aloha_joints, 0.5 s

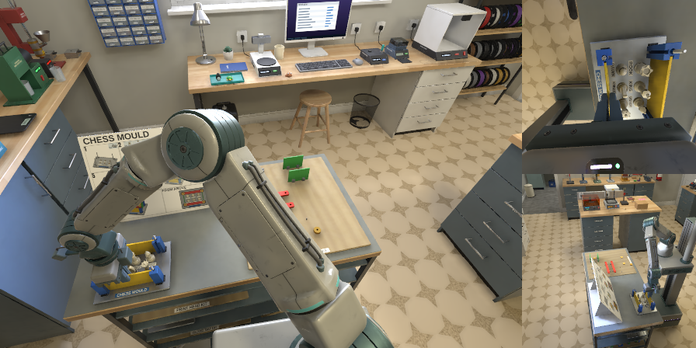R joints -31 49 39 98 -40 48 -6, 344 452 73, 0 0 -100, 100 7 0, 3. Torso joints 593. Base. Camera 4 138 747, 70 -10 -71, -15 -99 0
[-0.534, 0.854, 0.681, 1.717, -0.698, 0.834, -0.097, 0.03, 0.593, 0.000, 0.000, 0.000]

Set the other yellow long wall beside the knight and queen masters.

[-0.534, 0.855, 0.683, 1.718, -0.702, 0.834, -0.093, 0.12, 0.594, 0.000, 0.000, 0.000]
